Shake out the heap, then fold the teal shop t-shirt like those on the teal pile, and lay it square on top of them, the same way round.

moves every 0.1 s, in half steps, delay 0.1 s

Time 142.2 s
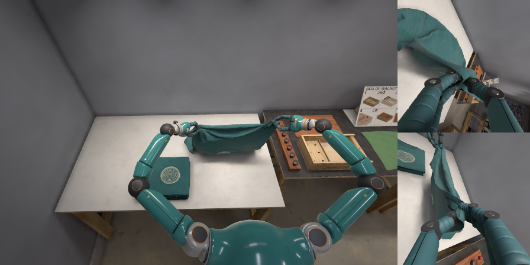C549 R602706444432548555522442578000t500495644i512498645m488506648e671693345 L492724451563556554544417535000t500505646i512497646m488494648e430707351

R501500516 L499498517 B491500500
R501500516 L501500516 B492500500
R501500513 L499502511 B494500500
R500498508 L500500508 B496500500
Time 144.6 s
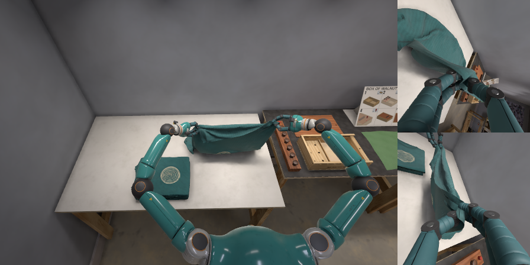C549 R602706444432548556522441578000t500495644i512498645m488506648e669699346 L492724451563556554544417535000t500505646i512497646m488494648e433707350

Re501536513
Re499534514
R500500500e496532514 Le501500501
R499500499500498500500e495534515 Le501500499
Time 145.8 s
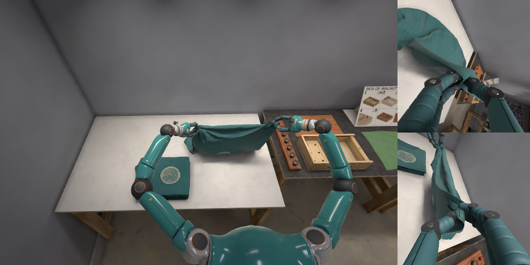C549 R602707442432549555522442578000t500495644i512498645m488506648e665722355 L492725449563557553544418535000t500505646i512497646m488494648e432708349

R501528459496498496500 L502528460498506504500
R501536453496496496500 L501536453498508504500
R503540449493496495500 L500540449498508504500
R501540445493496495500 L501540448498508507500
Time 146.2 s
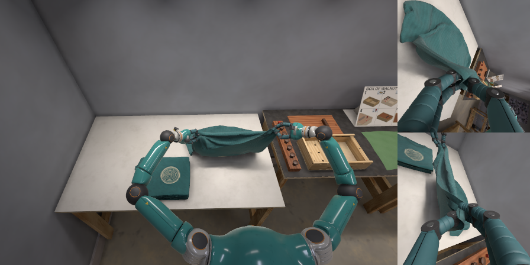C549 R602715433433553552518444581000t500495644i512498645m488506648e671725348 L492733440564559550548419534000t500505646i512497646m488494648e426709342

R500540443493496495500 L501540448498508507500
R501540445493496495500 L501540448497508506500
R503542446493496495500 L500540449497508506500
R501540445493496495500 L500538449498508504500
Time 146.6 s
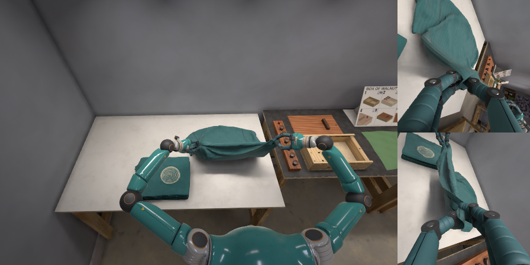C549 R602723420433557548515447584000t500495644i512499645m488506648e678726339 L493741428564562545554422532000t500505646i512497646m488494648e422709335

R501540445493496495500 L501536448498508504500
R500540443493496495500 L501536448497508506500
R501540445493496495500 L500534449497508506500
R501540445493496495500 L498534450498508507500
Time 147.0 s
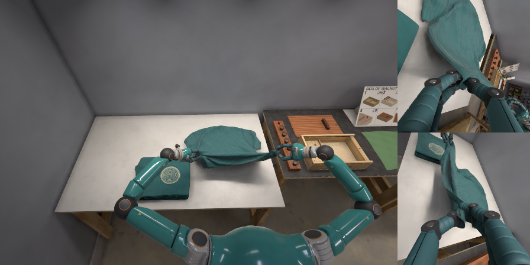C549 R602732408434561543511451586000t500495644i512499645m488506648e683726330 L493749417564565541558424530000t500505646i512497646m488494648e418708328

R501538445493494495500 L500534452498510507500
R501538445492494494500 L501534453498512507500
R500540443493494493500 L500534452498514507500
R499538445493494493500 L500532452498514507500
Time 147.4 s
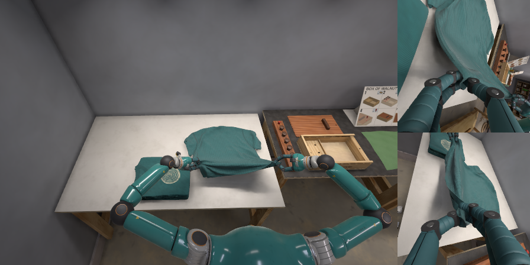C549 R602740396435566538505454589000t500495644i512499645m488506648e687724320 L493756406564569535564428525000t500505646i512497646m488494648e416707323

R500538443493494493500 L500532452498514507500
R501538445495494494500e511484458 L501532453497514508500
R501540445495494494500 L501530453497514508500
R500538443493496493500 L501528453500514508500
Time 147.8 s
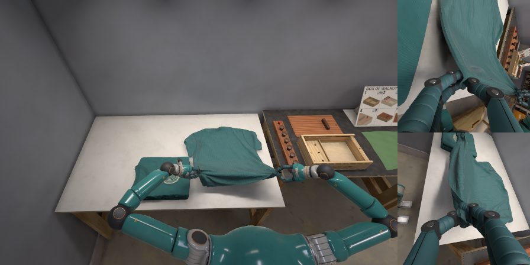C549 R602749383437570532499458591000t500496644i512499645m488506648e689723311 L493763396563573527571432520000t500505646i512497646m488494648e415706319

R502538442493496493500 L499526455500512508500
R502538442492494494500 L499526455498512507500
R500540443490494492500 L501524453498514507500
R500540446489496494500 L500522452498516507500
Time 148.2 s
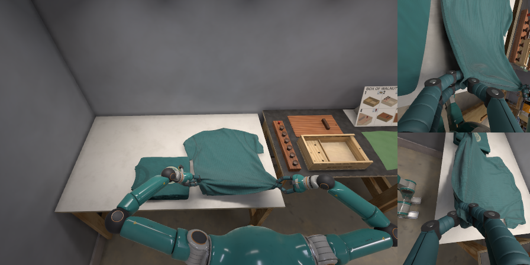C549 R602757371439575526494463593000t500496644i512499645m488506648e690729305 L493769386561576521576436513000t500505646i512497646m488494648e414705315

R500540443486498496500 L500522452500516506500
R500538443485498498500 L499520455500514506500
R501538445483498496500i500479486 L499520455498514504500
R505530455488500495500e506480468 L501516462498512504500
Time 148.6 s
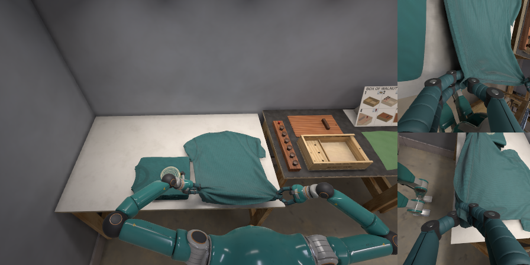C549 R602765358441579517493473596000t500496644i512499645m488506648e691735299 L493773375560579514579439505000t500505646i512497646m488494648e414703311

R506518471492502497500e507422466 L500510476500508503500e500500494
R501512483e501392477 L499506484500506503500e500496494
R499512487496500498500e496400487 L499504487499504501500
R499512487496500498500e492420494 L501502489500504500500
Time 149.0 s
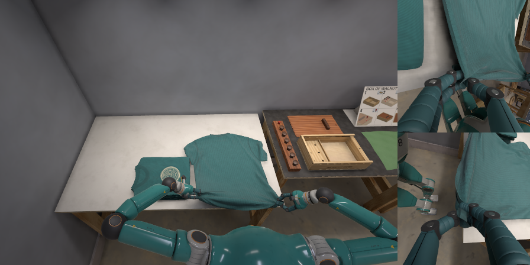C549 R603769353442580514493477597000t500496644i512499645m488506648e691716294 L493775371559580511580440501000t500504646i512497646m488494648e414702310

R501510486496500498500e492436494 L499506487499504501500
R502510487e490448495 L499504490
R503508489496500498500e490454498 L500502492500502503500
R500508492e491458502 L500502492501502501500
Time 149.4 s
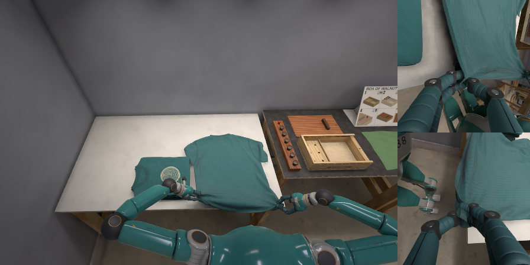C549 R603771350442581512492480598000t500496644i512499645m488506648e689704293 L493776369559580509581441500000t500504646i512497646m488494648e414702309

R497506494497500500500e493472507 L500500494500502500500
hold
hold
hold
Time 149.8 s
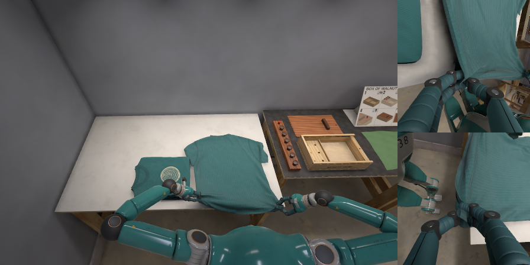C549 R602771350442581511492481598000t500496644i512499645m488506648e688701294 L493776368559580509581441499000t500504646i512497646m488494648e414702309

hold
R501500499
hold
R501502499
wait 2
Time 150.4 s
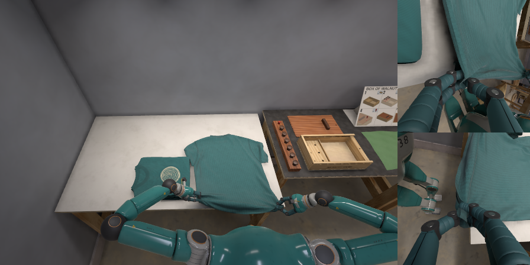C549 R602772349442581511492481598000t500496644i512499645m488506648e688701294 L493776368559580509581441499000t500504646i512497646m488494648e414702309

L499494493
L499488484
L501482475
L502482466
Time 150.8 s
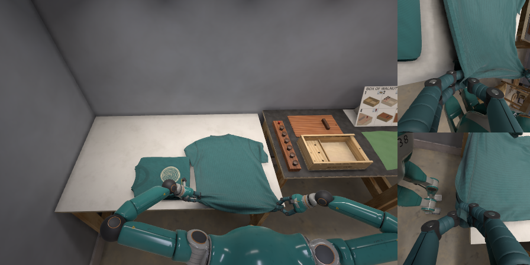C549 R602772349442581511492481598000t500496644i512499645m488506648e688701294 L493774366559580509581441499000t500504646i512497646m488494648e414699306

L504490459
L502502458
L502510466
L501512477
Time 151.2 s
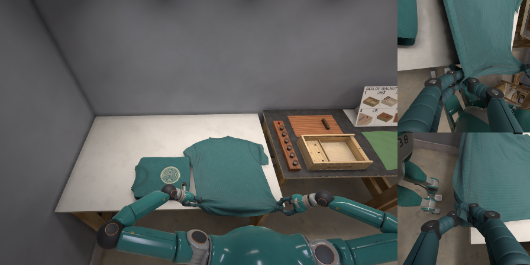C549 R603772349442581511492481598000t500496644i512499645m488506648e688701294 L493773357559580509581441499000t500504646i512497646m488494648e415695299

L501512486
L501514486e507482502
L501522489e509480510
L502534493
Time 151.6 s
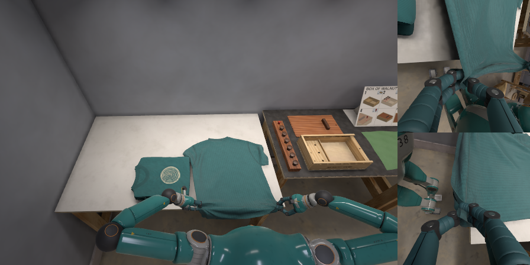C549 R602771349442581511492481598000t500496644i512499645m488506648e688701294 L494776354559580509581441499000t500504646i512497646m488494648e416693300

L501542499
R500498500 L500540500
L499532499
L499524499
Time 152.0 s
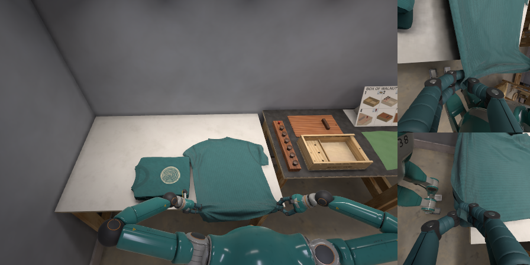C549 R602771349442581511492481598000t500496644i512499645m488506648e688701294 L494784354559580509581441499000t500504646i512497646m488494648e415697304

L500514500
L500506500
hold
hold
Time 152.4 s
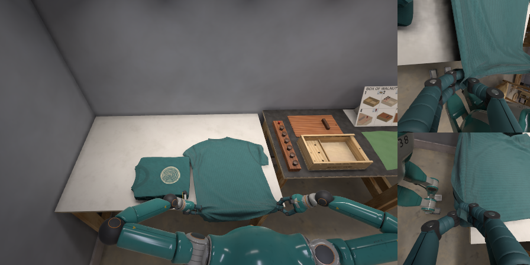C549 R603771349442581511492481598000t500496644i512499645m488506648e688701294 L494787354559580509581441499000t500504646i512497646m488494648e414699305

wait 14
Rt500524484i500483489m500476486 Lt500471480i500519488m500525485
Rt500505495i500502497m500495494 Lt500492492i500501496m500506494
Rt500482501i500521501m500517499 Lt500518499i500480501m500484499
Rt500473502i500528501m500524499 Lt500527500i500474501m500476499
Rt500470503i500531502m500526500 Lt500530501i500473501m500473500
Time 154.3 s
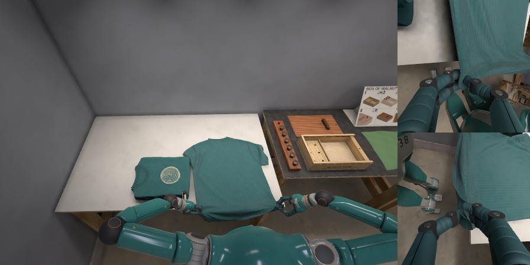C549 R603771349442581511492481598016t500483644i512514646m488517646e688701294 L494787354559580509581441499017t500517645i512483646m488483646e414699305

Rt500484501i500518501m500514500 Lt500516500i500485500m500485500
Rt500495500i500507500m500505500 Lt500505500i500494500m500495500
Li500500501
Rm500499500
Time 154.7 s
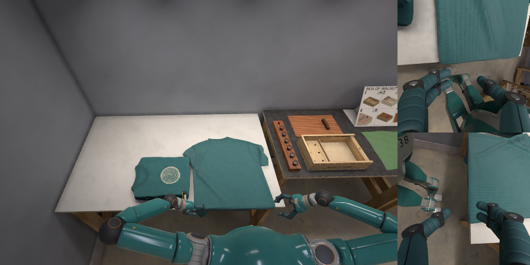C549 R603771349442581511492481598047t500467645i512531646m488531646e688701294 L494787354559580509581441499047t500533645i512469646m488469646e414699305

Lt500499500i500501500
hold
hold
hold
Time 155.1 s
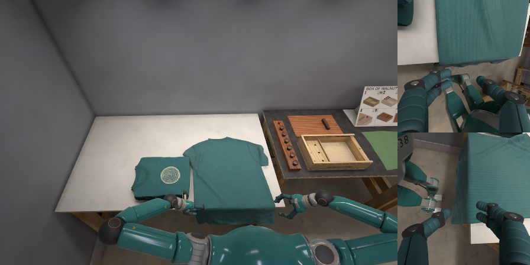C549 R603771349442581511492481598046t500468645i512531646m488531646e688701294 L494787354559580509581441499046t500532645i512470646m488469646e414699305

hold
hold
hold
hold
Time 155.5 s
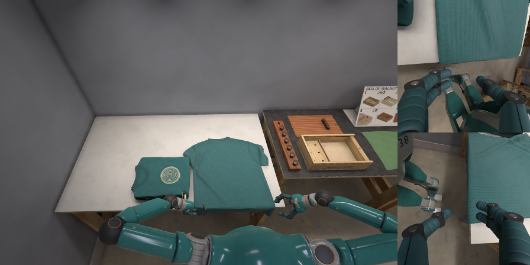C549 R603771349442581511492481598046t500468645i512531646m488531646e688701294 L494787354559580509581441499045t500532645i512470646m488469646e414699305

hold
hold
hold
hold
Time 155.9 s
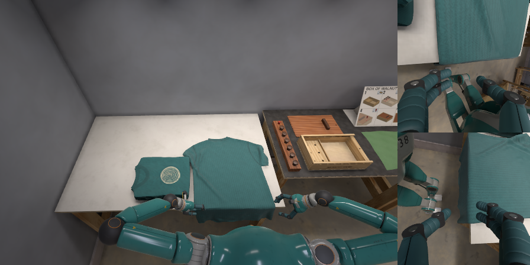C549 R603771349442581511492481598046t500468645i512531646m488531646e688701294 L494787354559580509581441499045t500532645i512470646m488469646e414699305

hold
hold
hold
hold
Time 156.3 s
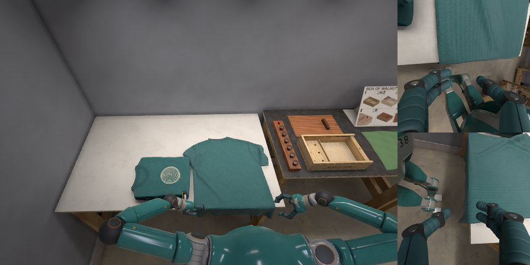C549 R603771349442581511492481598046t500468645i512531646m488531646e688701294 L494787354559580509581441499045t500532645i512470646m488469646e414699305

hold
hold
hold
hold
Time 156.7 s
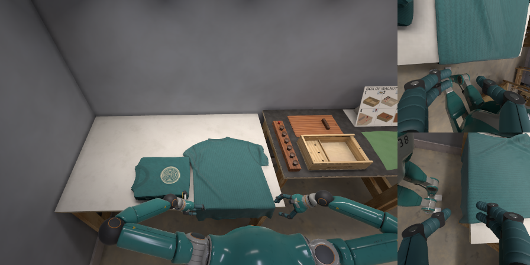C549 R603771349442581511492481598046t500468645i512531646m488531646e688701294 L494787354559580509581441499045t500532645i512470646m488469646e414699305

hold
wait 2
L500498503t500501500i500498500m500499500
L499480511t500510500i500490500m500490500
L499462523t500512500i500488500m500488500
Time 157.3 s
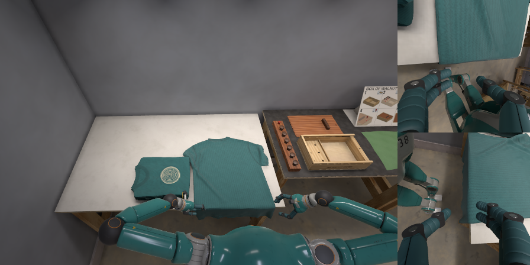C549 R603771349442581511492481598046t500468645i512531646m488531646e688701294 L494786354559580509581441499047t500533645i512469646m488469646e415698304

L499454528i500490500
L500458527
L502472517
hold
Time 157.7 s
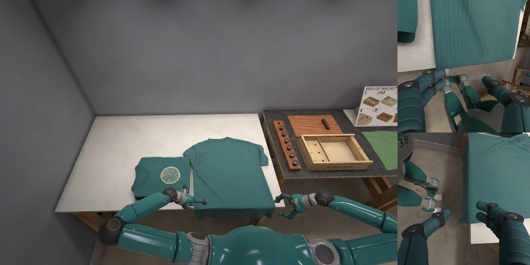C549 R603771349442581511492481598046t500468645i512531646m488531646e688701294 L494777360559580509581441499069t500544645i512458647m488458646e415697304

hold
hold
hold
L500500506501502501500
L501500516503504503500
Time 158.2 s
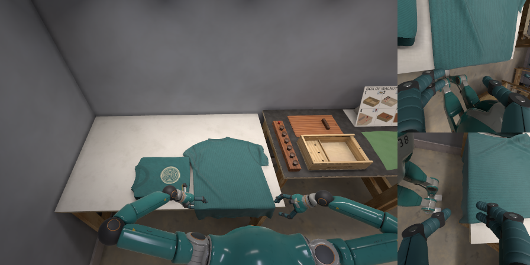C549 R603771349442581511492481598046t500468645i512531646m488531646e688701294 L494777360559581509581441498069t500544645i512458646m488458646e415697304

L503500527503506506500
L504500537502508509500
L503498548505508512500
L504494564509506516500e503538557
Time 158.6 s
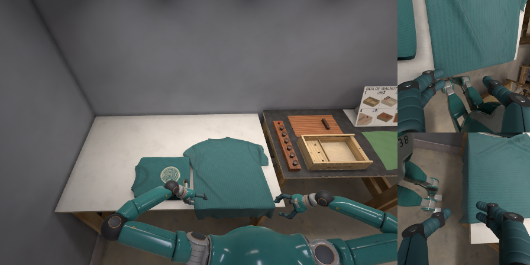C549 R603771349442581511492481598046t500468645i512531646m488531646e688701294 L494777368554584508584446492069t500544645i512457646m488458646e414705311

L506492575510504520500e511532569
Re499496501 L511484587513504523500e517532582
L514478593514500528500e528532588
L516464601520494531500e539514591
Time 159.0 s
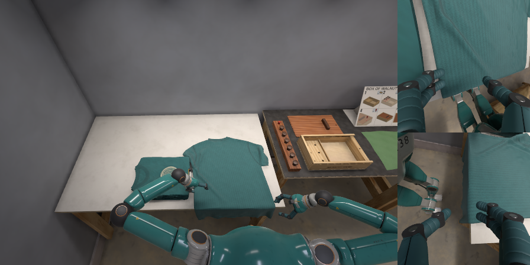C549 R603771349442581511492481598046t500468645i512531646m488531646e688700294 L496774386539591515592462486069t500544645i512457646m488458646e417712328

L520458603522490531500e546508590
L523444600524488530500e552496585
L526440592525486528500e557486578
L527430581527484524500
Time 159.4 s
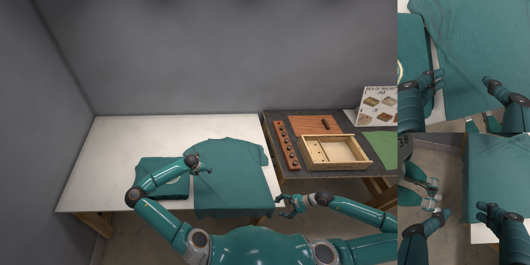C549 R603771349442581511492481598046t500468645i512531646m488531646e688701294 L500763408517593532598485490069t500544645i512457646m488458646e429711346

L526434565526484520500
L521442551520486517500
L518452538516490512500
L513468523512494508500
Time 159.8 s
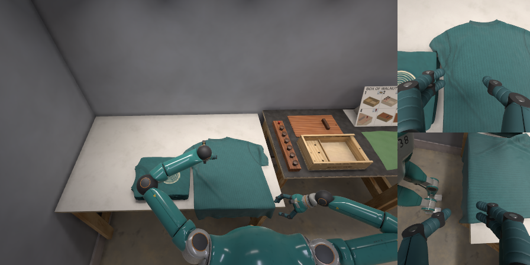C549 R603771349442581511492481598046t500468645i512531646m488531646e688701294 L505750420502588548600499499069t500544645i512457646m488458646e439707356

L505486509
R500500500
hold
hold
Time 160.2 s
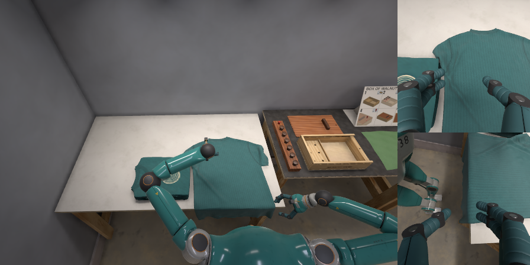C549 R603771349442581511492481598046t500468645i512531646m488531646e688701294 L506748421500587550600500500069t500544645i512457646m488458646e440707357

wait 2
R501500501500502500500 L500500500500498500500
R504500504500504500500
R507500505500504500500
R508500506499506499500
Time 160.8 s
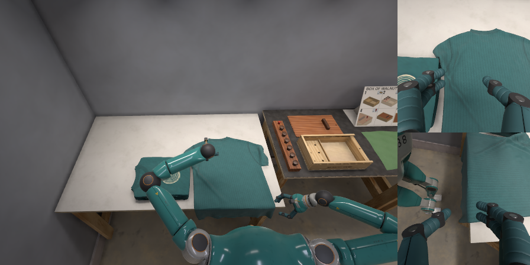C549 R603771350443581512494481598046t500468645i512531646m488531646e688701293 L505748421500587550600500500069t500544645i512457646m488458646e440707357

R511500509497508500500
R512500511497510500500e503510494
R514500512499510499500e505514493
R515498514499512499500e503512492
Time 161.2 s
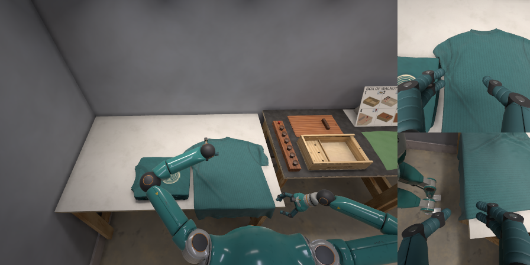C549 R606771352444582515500483598046t500468645i512531646m488531646e689702292 L506748422500587550600500500069t500544645i512457646m488458646e440706357

R516500515497514500500e503512492
R518500516497514500500e505512490
R520500517496516498500e505514493
R522500518494518500500e505518493
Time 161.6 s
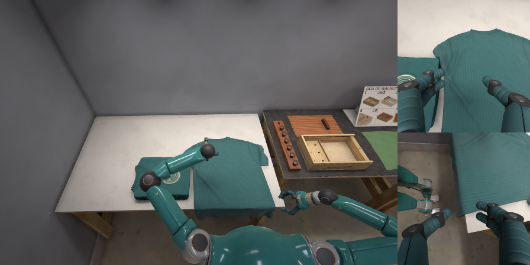C549 R610772356447583519511485598046t500468645i512531646m488531646e689705290 L505748421500587550600500500069t500544645i512457646m488458646e440706357

R522498521496518501500e505520493
R522500521494520503500e505522493 L500502500
R520500522494520503500e506522495
R520502522494522503500e504530499
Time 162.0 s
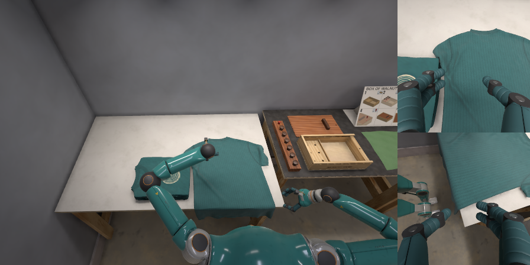C549 R615772360449583523526489596046t500468645i512531646m488531646e690710289 L506748421500587550600500500069t500544645i512457646m488458646e440707357

R519502524496522504500e503530500
R517502525494522505500e504530502
R516502526493522507500e504532504
R514502528491524505500e504534510
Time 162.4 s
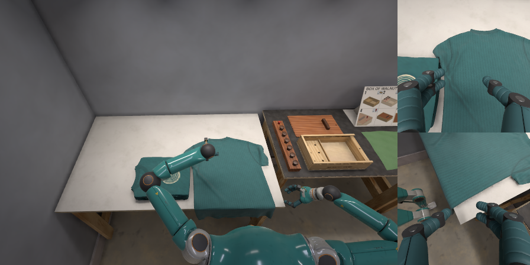C549 R619772366450582528542494591046t500468645i512531646m488531646e691716289 L506748421500587550600500500069t500544645i512457646m488458646e440706357

R514506528491524505500e504536510
R510504529491524508500e504540513
R506504530491522508500e500540518 Le499500499
R501504531491522508500e497538524
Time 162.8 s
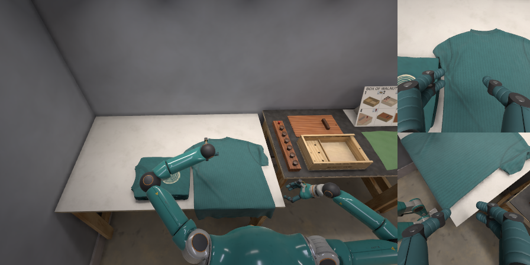C549 R621773372452582531557502582046t500468645i512531646m488531646e692725293 L506748421500587550600500500069t500544645i512457646m488458646e440706357

R498506531490522509500e497538527
R494506532490520509500e497536530
R490506533488518508500e494536541
R487504533488518508500e492534542
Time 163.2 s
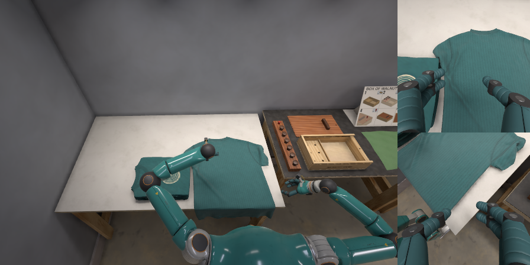C549 R620774379451581532569513571046t500468645i512531646m488531646e691733300 L506748421500587550600500500069t500544645i512457646m488458646e440706357

R483502535487518506500e492530545
R478502536487518506500e489526550
R474500537488516505500e486524553
R473500535488516505500e483518556
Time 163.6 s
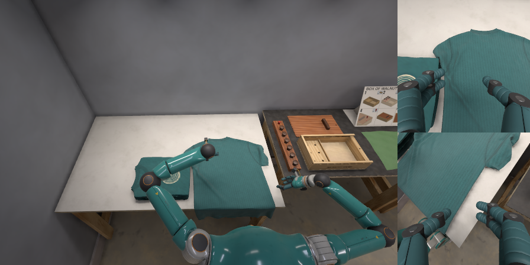C549 R616775387452582532577522560046t500468645i512531646m488531646e688739311 L506748421500587550600500500069t500544645i512457646m488458646e440706357

R469498534489516502500e483514556
R467496532490514501500e480510558
R466492534492514500500e477500561
R466492534490514498500e476498560
